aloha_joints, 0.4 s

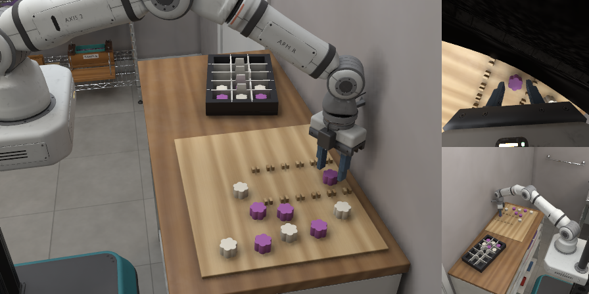R joints 21 66 55 0 59 -51, 727 -260 42, 0 0 -100, 50 -87 0, 46. Torso joints 544. Base. Camera 325 -1080 723, 15 80 -57, 98 -19 -1
[0.370, 1.147, 0.966, -0.004, 1.032, -0.893, 0.42, 0.544, 0.000, 0.000, 0.000]

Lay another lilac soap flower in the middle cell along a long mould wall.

[0.371, 1.150, 0.969, -0.004, 1.025, -0.894, 0.24, 0.544, 0.000, 0.000, 0.000]
